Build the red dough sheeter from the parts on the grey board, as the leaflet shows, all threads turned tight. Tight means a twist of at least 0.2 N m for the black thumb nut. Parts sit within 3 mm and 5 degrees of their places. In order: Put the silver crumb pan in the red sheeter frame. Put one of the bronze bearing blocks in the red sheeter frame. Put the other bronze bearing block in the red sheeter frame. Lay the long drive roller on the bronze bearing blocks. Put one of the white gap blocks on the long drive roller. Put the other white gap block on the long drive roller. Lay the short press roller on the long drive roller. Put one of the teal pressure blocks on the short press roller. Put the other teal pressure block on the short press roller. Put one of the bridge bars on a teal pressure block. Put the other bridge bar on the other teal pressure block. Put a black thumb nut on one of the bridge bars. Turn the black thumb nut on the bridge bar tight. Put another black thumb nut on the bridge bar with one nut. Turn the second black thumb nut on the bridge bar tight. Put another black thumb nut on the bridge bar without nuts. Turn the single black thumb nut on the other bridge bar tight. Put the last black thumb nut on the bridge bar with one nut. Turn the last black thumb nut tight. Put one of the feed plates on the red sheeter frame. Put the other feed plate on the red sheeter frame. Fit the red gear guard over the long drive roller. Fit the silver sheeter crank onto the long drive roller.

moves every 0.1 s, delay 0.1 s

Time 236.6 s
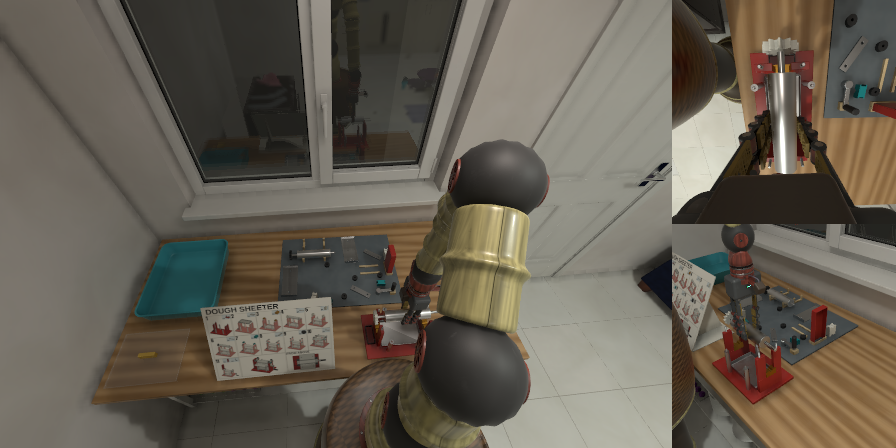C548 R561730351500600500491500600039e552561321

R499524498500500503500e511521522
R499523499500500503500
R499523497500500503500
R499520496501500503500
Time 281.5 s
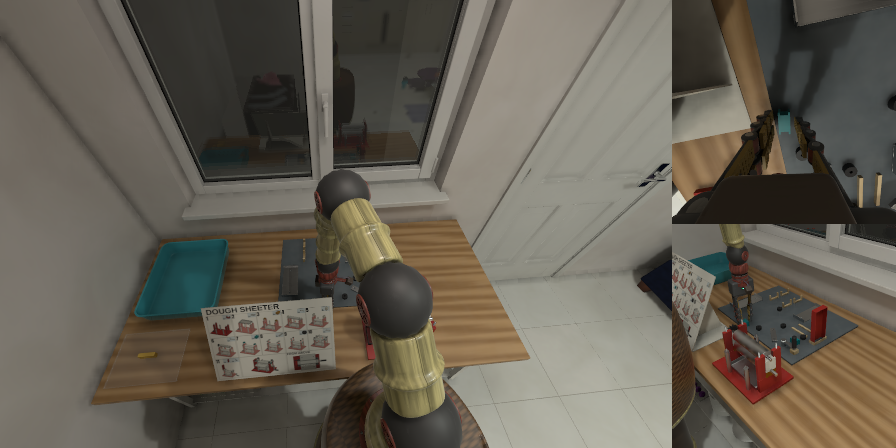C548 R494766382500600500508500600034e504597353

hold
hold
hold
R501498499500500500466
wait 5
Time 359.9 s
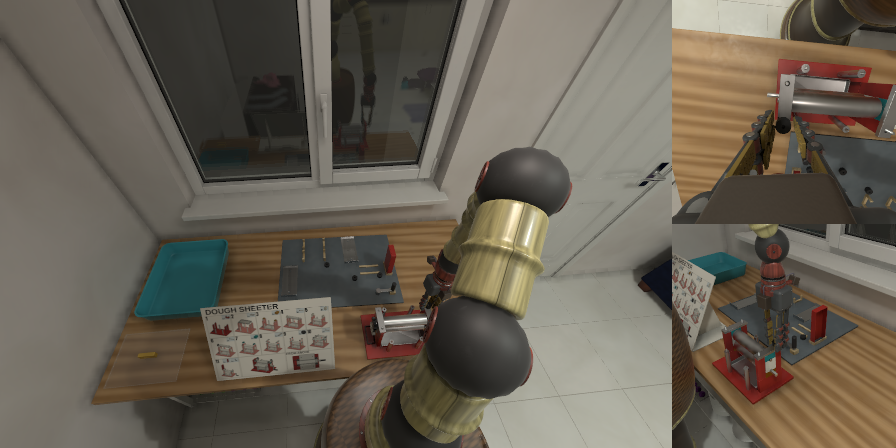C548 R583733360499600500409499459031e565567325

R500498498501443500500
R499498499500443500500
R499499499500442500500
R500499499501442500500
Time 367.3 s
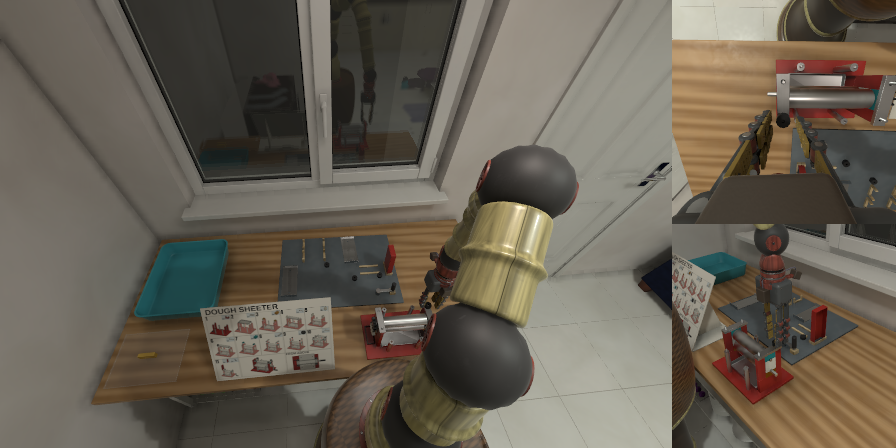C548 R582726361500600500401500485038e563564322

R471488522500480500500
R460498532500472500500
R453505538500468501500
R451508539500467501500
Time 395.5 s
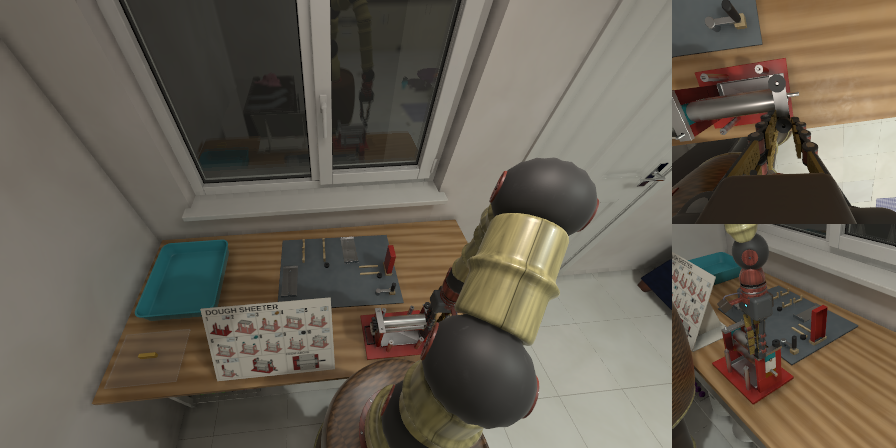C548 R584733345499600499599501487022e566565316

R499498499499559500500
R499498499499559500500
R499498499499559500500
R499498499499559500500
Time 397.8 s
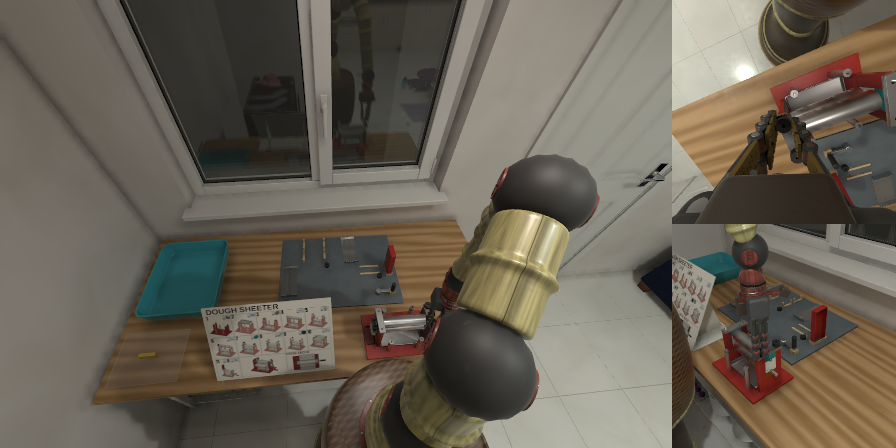C548 R584733345499600499403500525024e567565318

hold
hold
R499499498500487500500
R499499498500464501500
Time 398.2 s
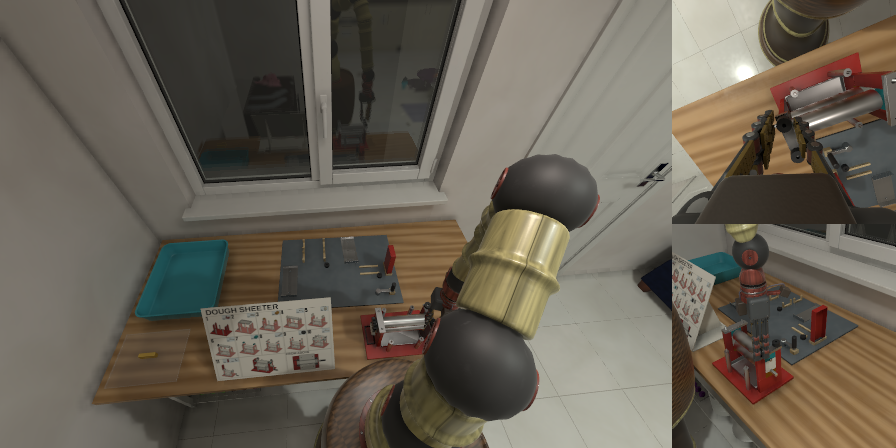C548 R584733345499600499403499525031e567565318

R500499499500448501500
R500498499501442500500
R500498499501441500500
R499498498501441501500
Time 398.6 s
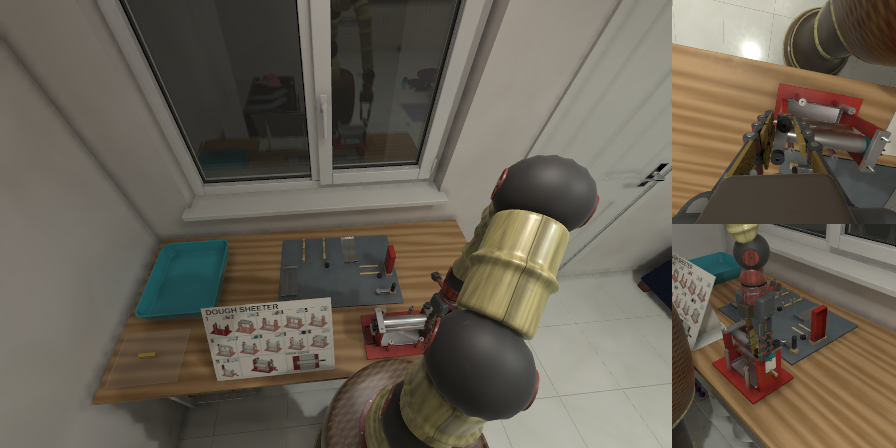C548 R584733345499600499409499459031e567565318

R499499498500442501500
R500499498501442500500
R500499499501441500500
R500498499501441500500
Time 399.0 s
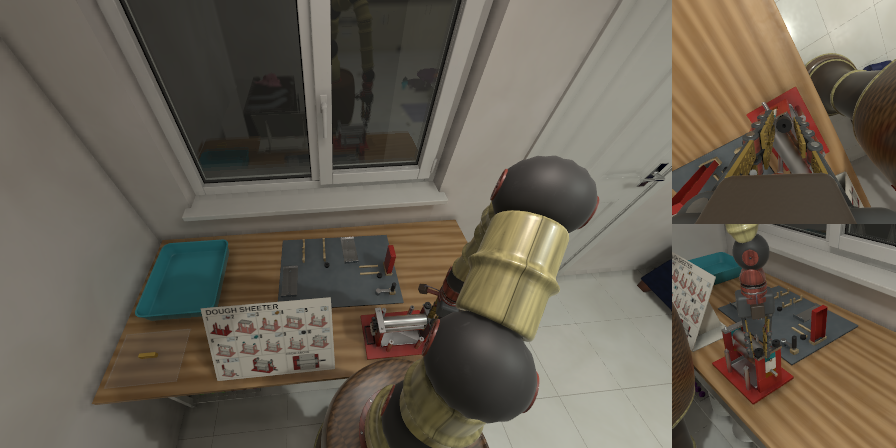C548 R584733345499600499473499404031e567565318

R500498499500442500500
R500498499500442500500
R499499499501441501500
R499498499501442501500
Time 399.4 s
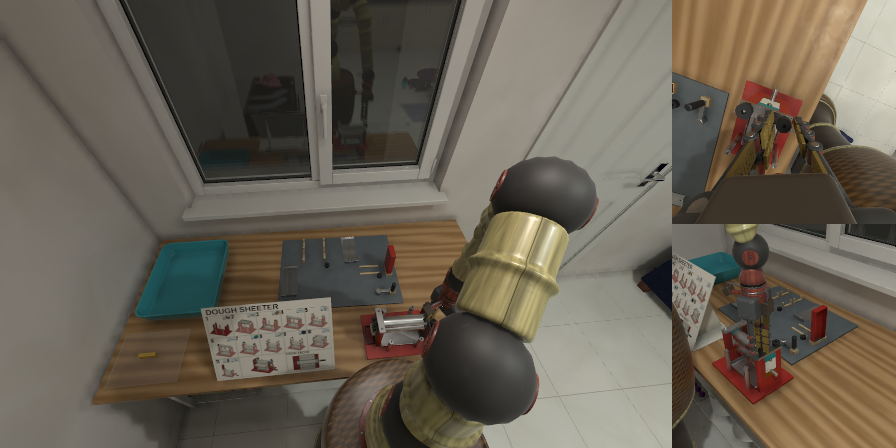C548 R584733345499600499556499417031e567565317

R500498498501442500500
R500498499501441500500
R500499499500441500500
R500499499500442500500
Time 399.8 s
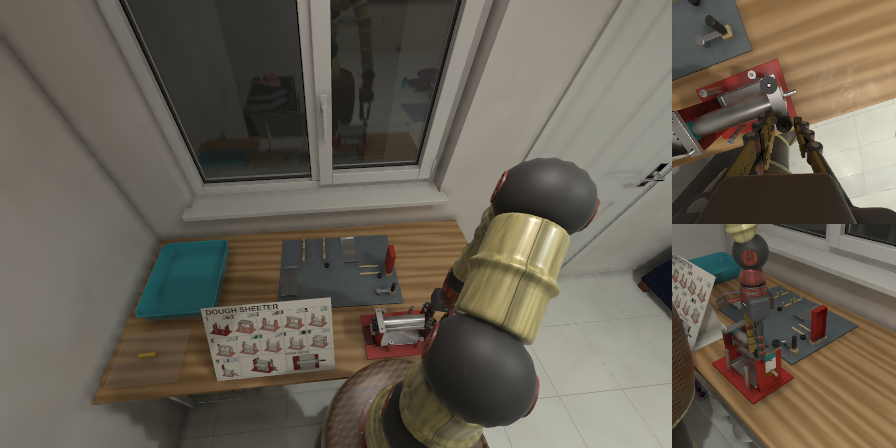C548 R584733345499600499599501490031e567565317

R499499498501442500500
R499498498501441500500
R499498498500441500500
R499498499500442500500
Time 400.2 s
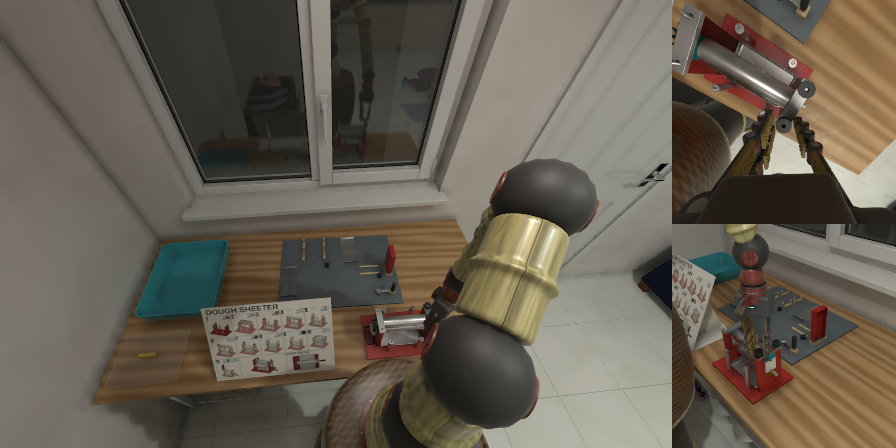C548 R584733345499600499563501577031e566565317

R500499499501442501500
R500499499501442501500
R500499498501454500500
R499498498500477500500
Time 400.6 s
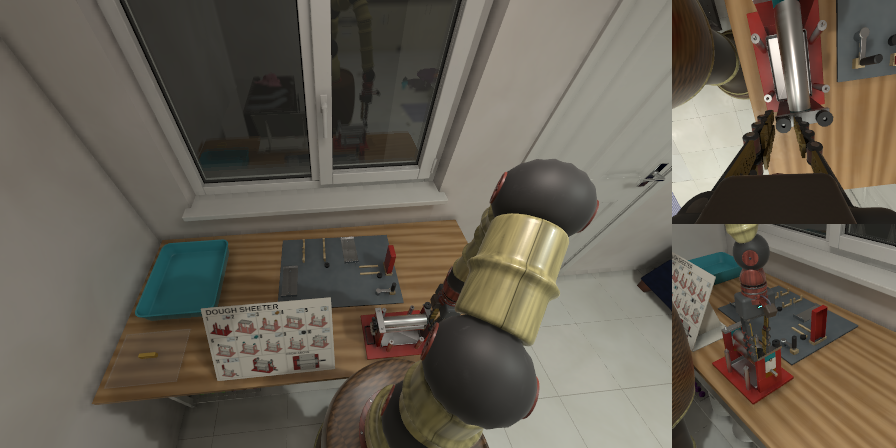C548 R584733345499600499493501600031e566566317

hold
hold
hold
R500499499501500500469
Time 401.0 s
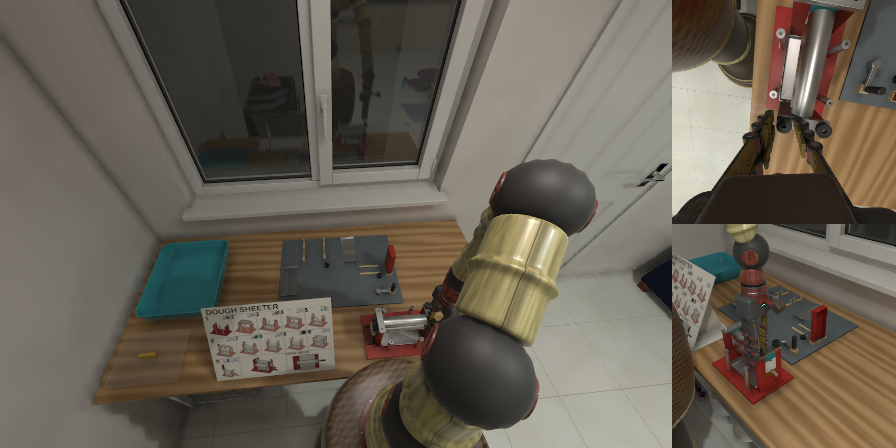C548 R584733345499600499473501596031e566566317

hold
hold
hold
hold
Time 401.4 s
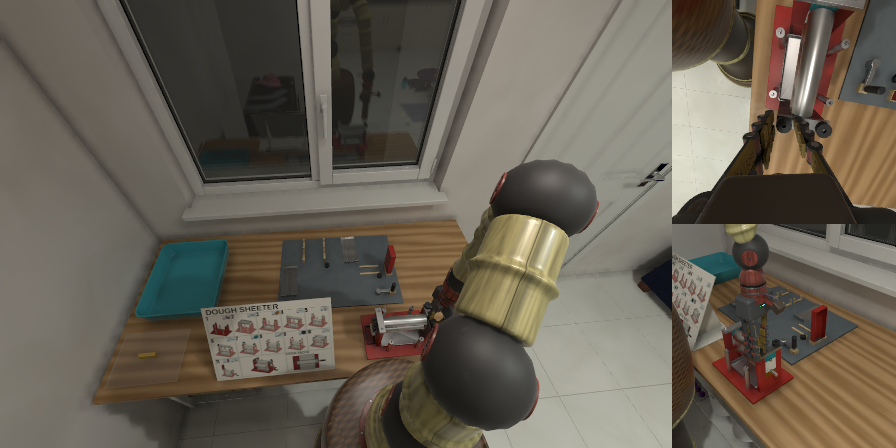C548 R584733345499600499473500596027e566566316

hold
hold
hold
hold
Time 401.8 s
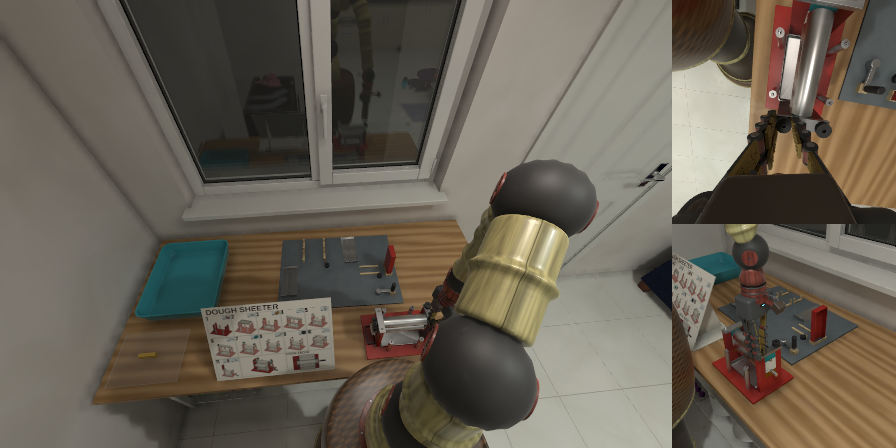C548 R584733345499600499473500596023e566566316

hold
R500498498500513500500
R500498498499536500500
R500498499499553500500
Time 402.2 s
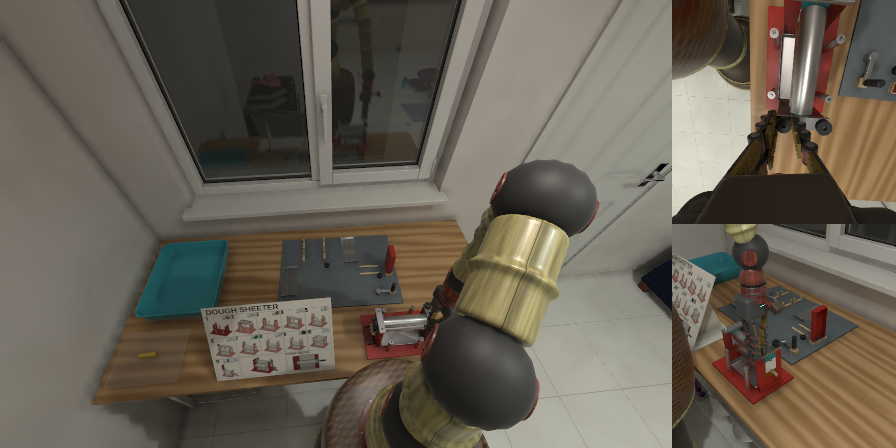C548 R584733345499600500487500599022e566566316

R500498498499558500500
R500498498499558500500
R499498499499559500500
R499498499498559500500
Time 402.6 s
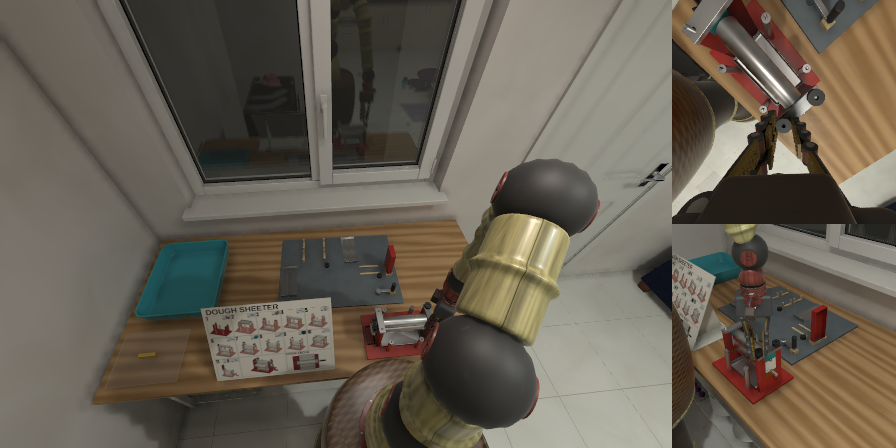C548 R584733345499600500566501575022e567565316

R499498499498558500500
R499498499499558500500
R499498499500559500500
R499498499500559500500
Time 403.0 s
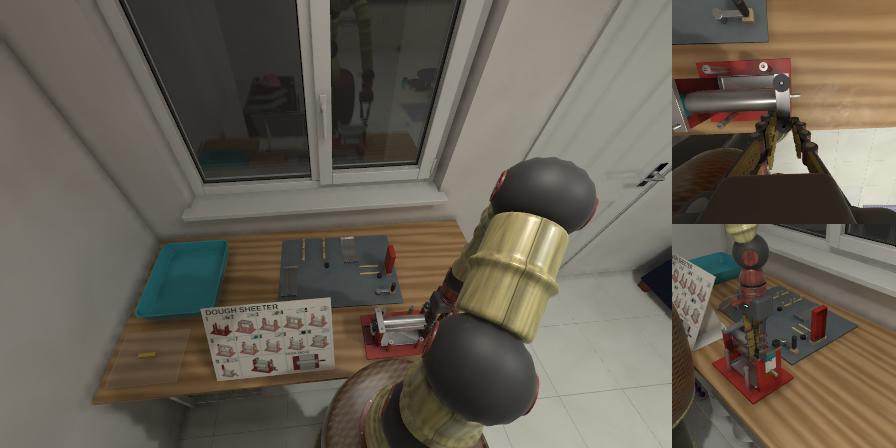C548 R584733345499600499600501497022e566565317

R499498499499558500500
R499498499499558500500
R499498499499559500500
R499498499499559499500
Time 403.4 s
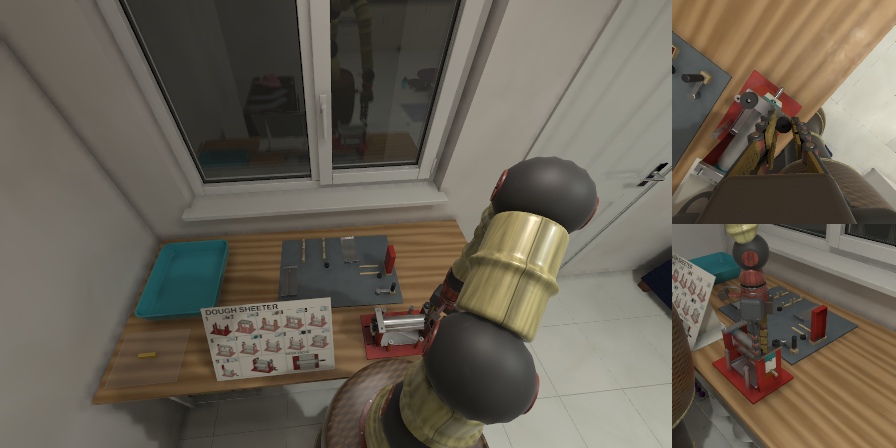C548 R584733345499600499553500416022e567565318

R499498499499558499500
R499498499499558500500
R499498499499559500500
R500498499499559500500
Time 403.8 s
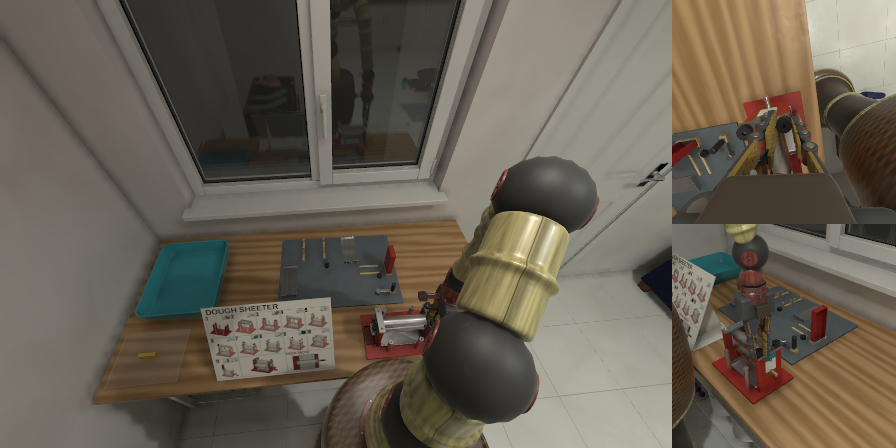C548 R584733345499600499481499402022e567565318

R500498499499559500500
R500498499499558500500
R500498499499558500500
R500498499499558500500
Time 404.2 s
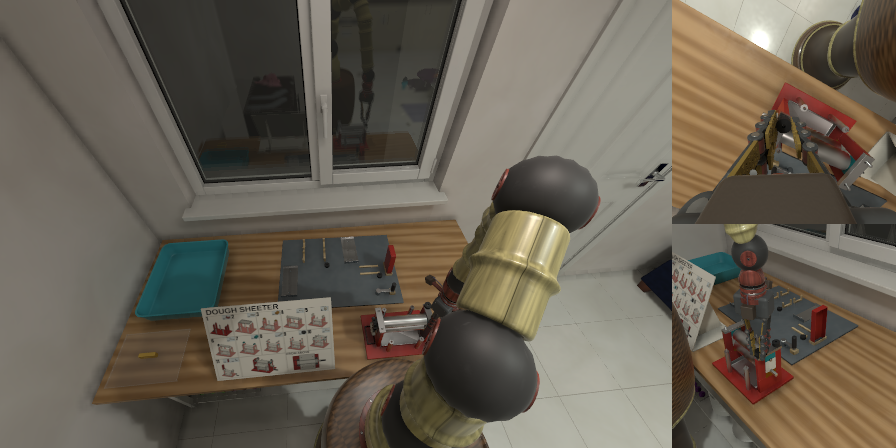C548 R584733345499600500413499452022e567565318

R500498499499559500500
R500498499499546500500
R500498499499522500500
hold
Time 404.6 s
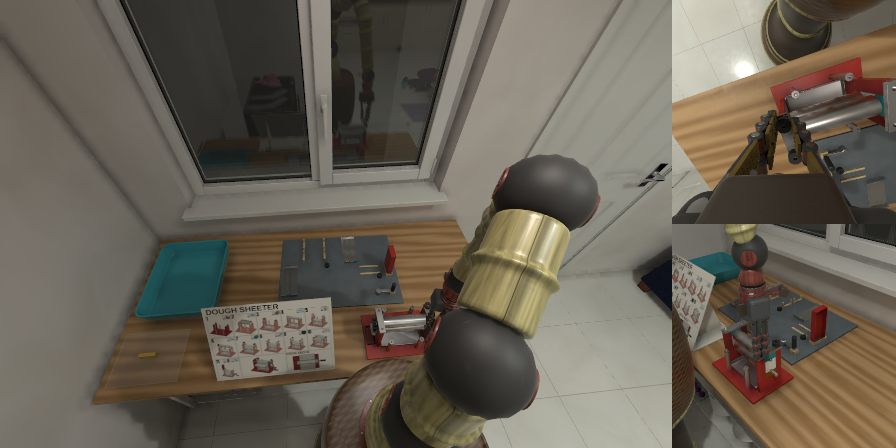C548 R584733345499600500402499522022e568565318

hold
R500498499500500500510
R500498499500500500509
hold
hold
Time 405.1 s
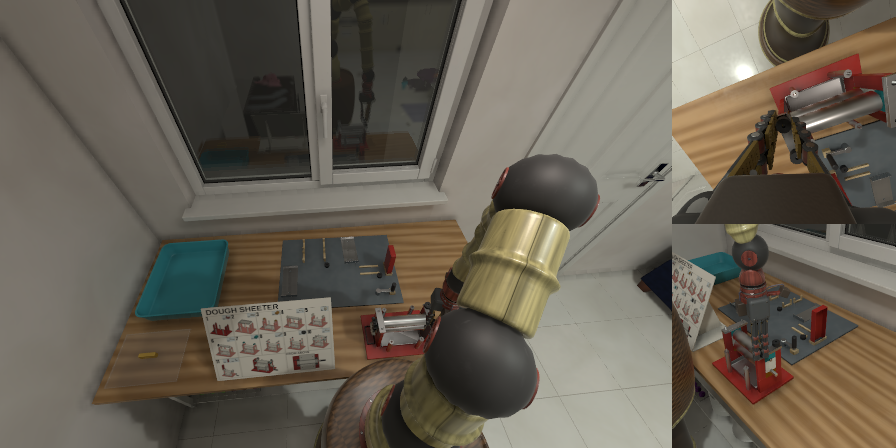C548 R584733345499600499403499523024e568565318

hold
hold
R499499498500496500500
R499499498500477500500
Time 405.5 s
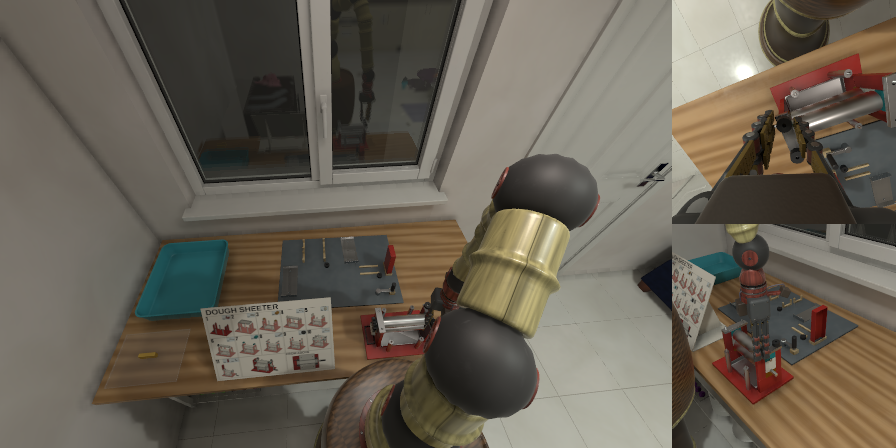C548 R584733345499600499403499523031e567565318

R500498499500455500500
R500498499501444500500
R500498499501443501500
R500498498500443501500
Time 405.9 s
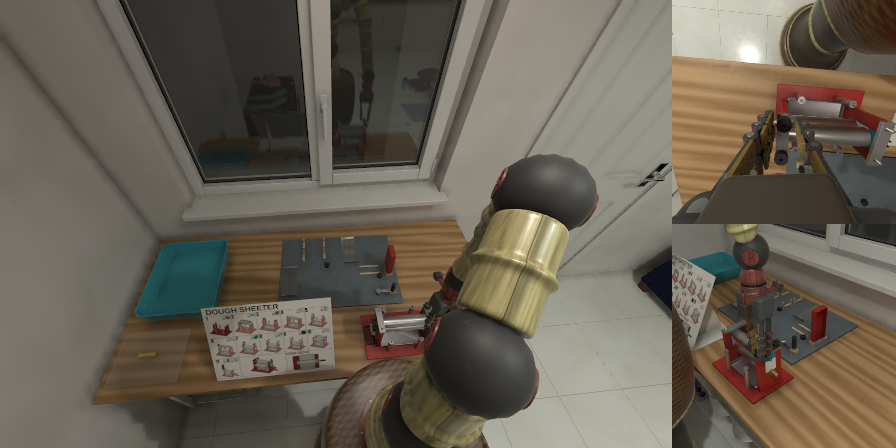C548 R584733345499600499405499469031e567565318

R500498499500443500500
R499499499501442500500
R499499498501442501500
R500499498501443501500
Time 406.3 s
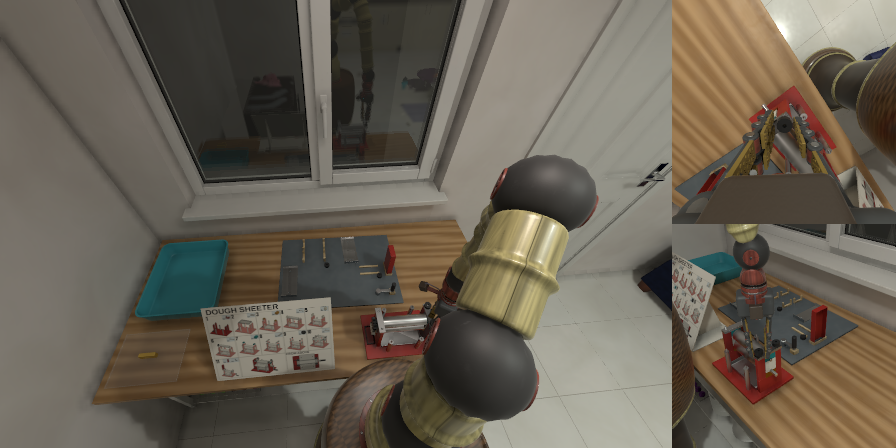C548 R584733345499600499461499408031e567565318

R500498499501443500500
R499498499501442500500
R499499498500442500500
R500499499500443500500
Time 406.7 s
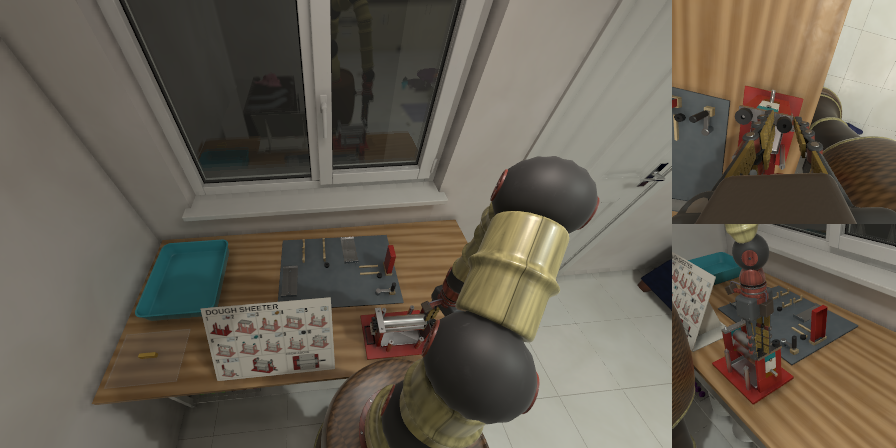C548 R584733345499600499545500411031e567565318

R500498499501443500500
R500498499501443501500
R500498498500443500500
R500499499500442500500
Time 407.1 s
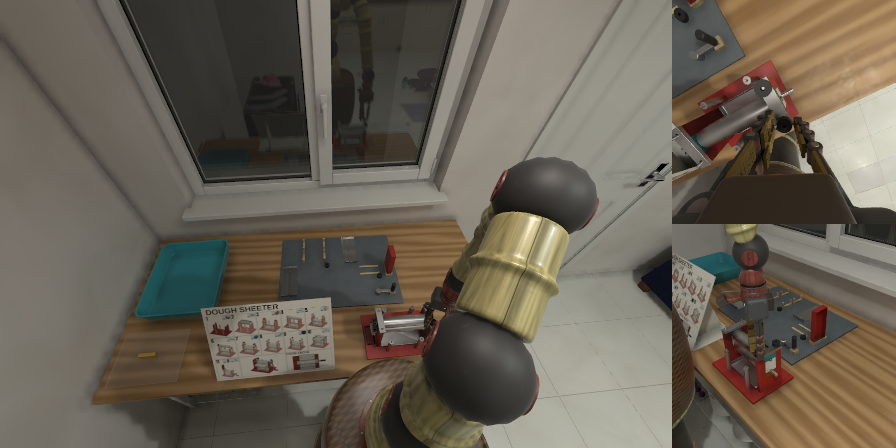C548 R584733345499600499597501475031e567565317

R499499499501442500500
R499498499501443501500
R500498498501443500500
R500498498501443500500
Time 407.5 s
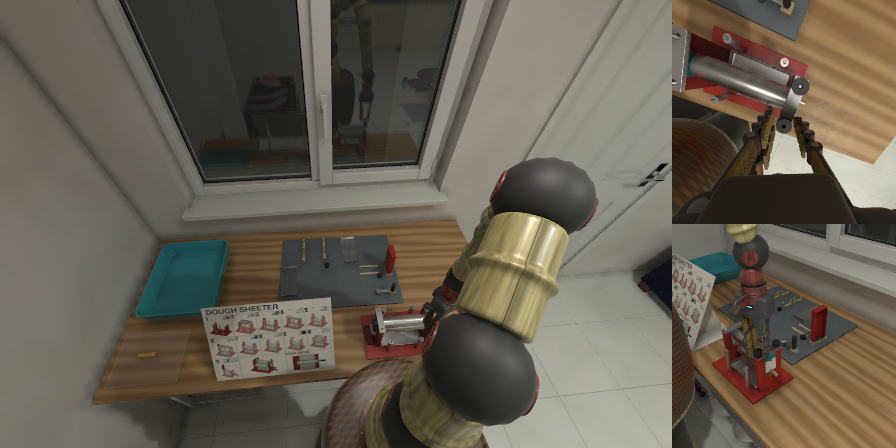C548 R584733345499600499576502565031e567565317

R499499498500446500500
R499499499500466500500
R499499499500488500500
hold
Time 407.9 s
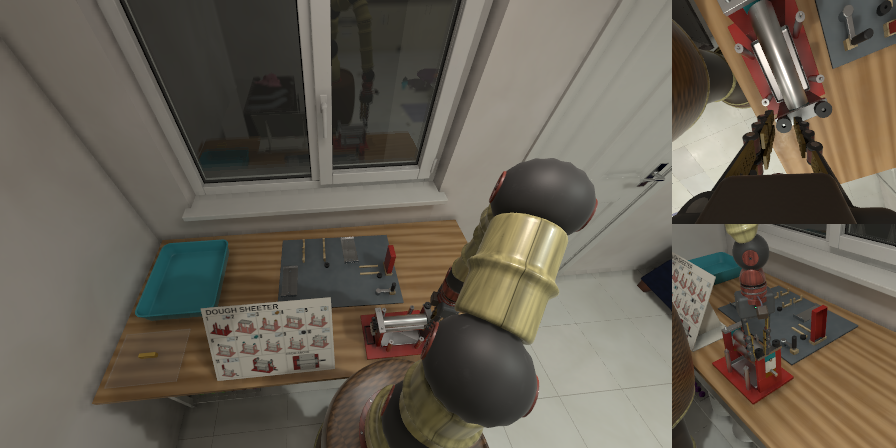C548 R584733345499600499525501597031e566566317

hold
R500498498500500500469
hold
hold
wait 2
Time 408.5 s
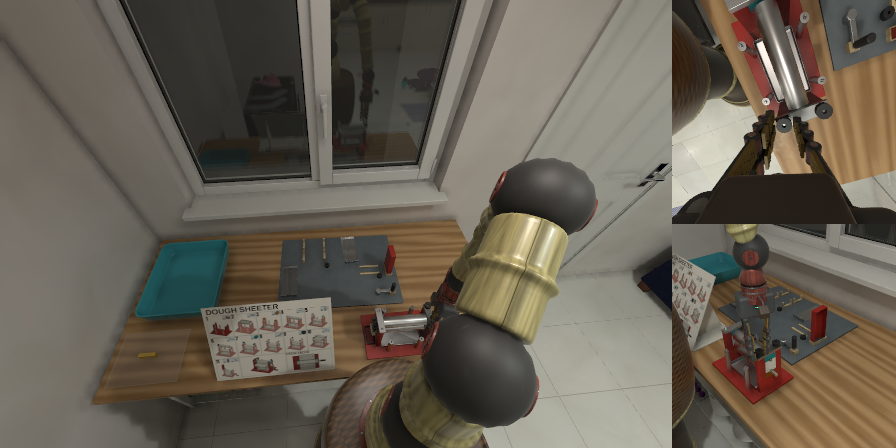C548 R584733345499600499523501597026e566565317

hold
hold
hold
hold
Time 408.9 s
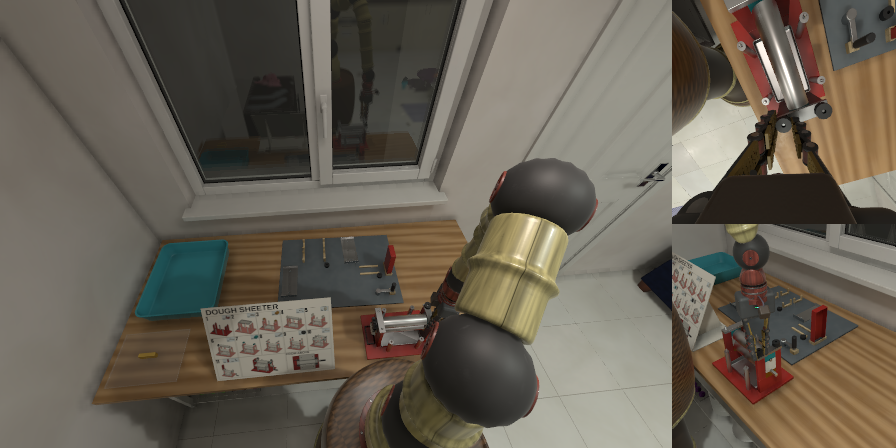C548 R584733345499600499523501597023e566565317

hold
R499499498500512500500
R499499498500533500500
R499499498500549500500
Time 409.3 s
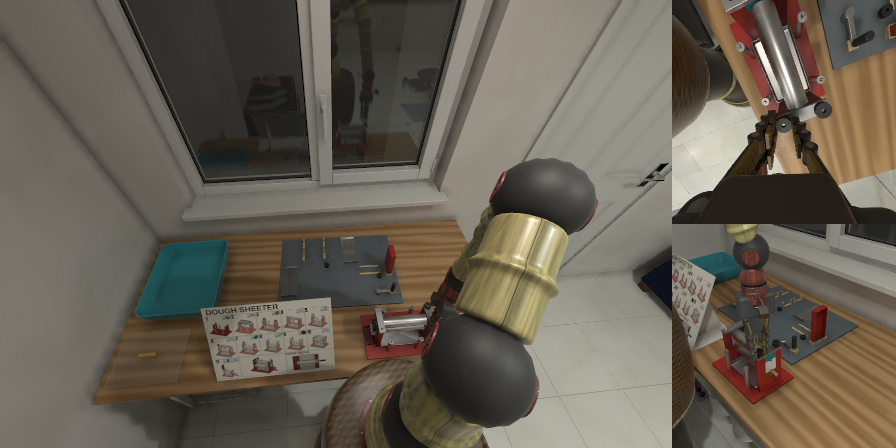C548 R584733345499600499530501595022e566565317

R499499498500554500500
R499499499499554500500
R499499499499554500500
R499499499499554499500
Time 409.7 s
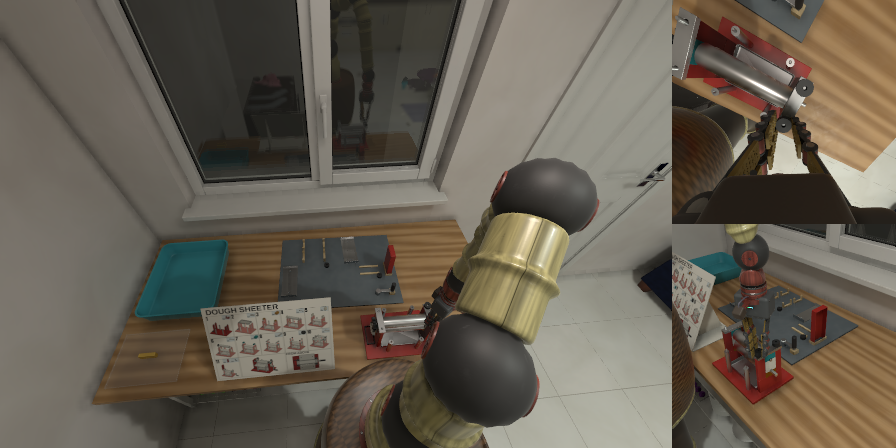C548 R584733345499600499587501549022e567565317

R499499499499554500500
R499499499500554500500
R499499499500554499500
R499499499500554500500
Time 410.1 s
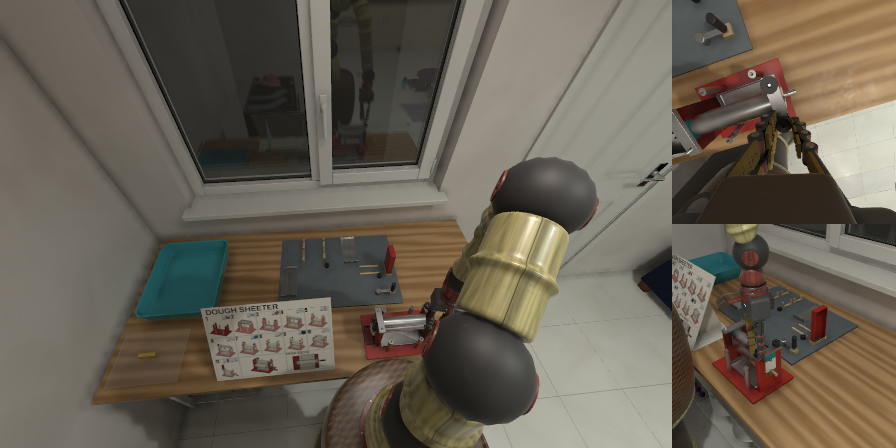C548 R584733345499600499592501462022e567565318

R499499499499554500500
R499499499499553499500
R500499499499554500500
R500499499499554500500
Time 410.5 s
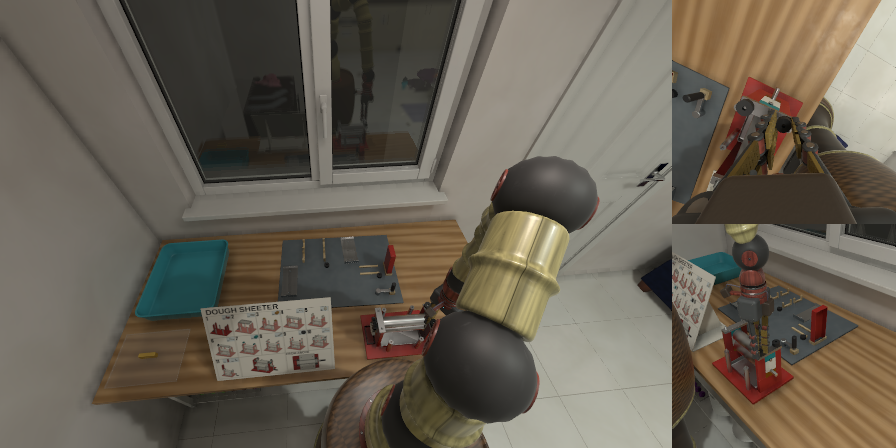C548 R584733345499600499546500411022e567565318

R500499499499554499500
R500499499499554499500
R500499499499554500500
R500499499499554500500
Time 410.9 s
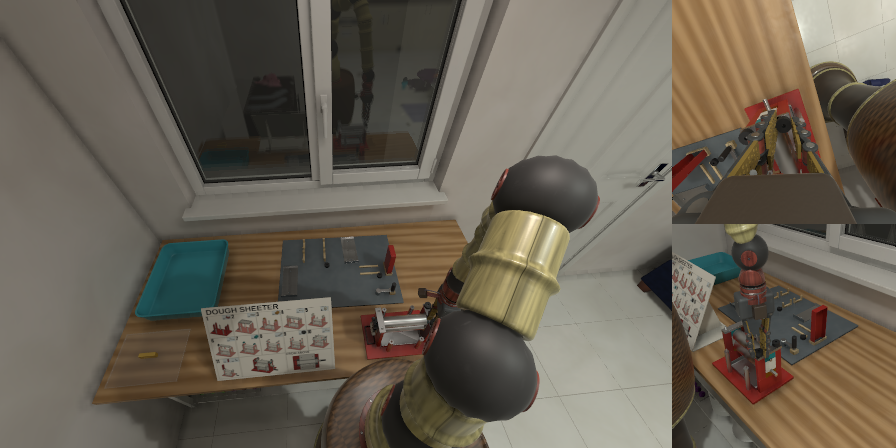C548 R584733345499600500468499405022e567565318

R500499499499553500500
R500499499499550500500
R500499499499544500500
R500499499499535500500
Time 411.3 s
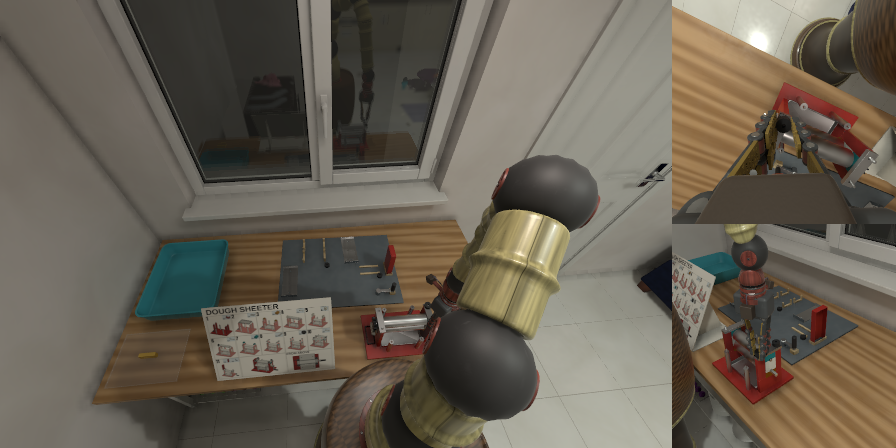C548 R584733345499600500411499455022e568565318

R500499499499527500500
R500499499500518500500
hold
R500499498500503500500
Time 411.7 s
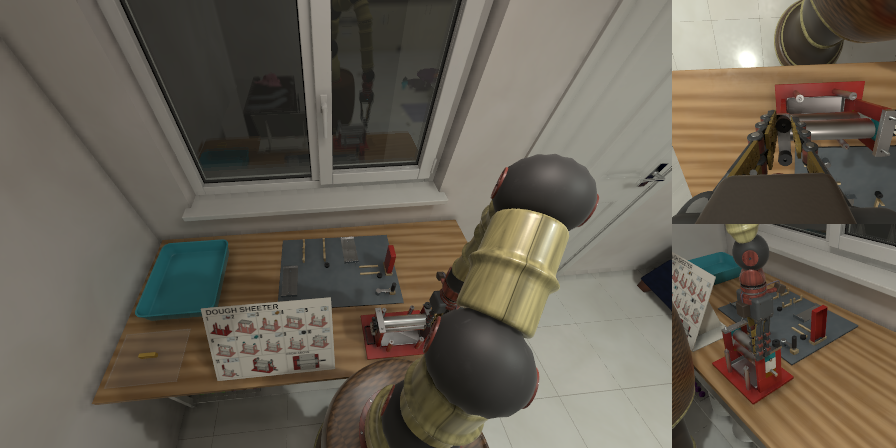C548 R584733345499600499400499493023e568565319

hold
hold
hold
R500499499500501500516
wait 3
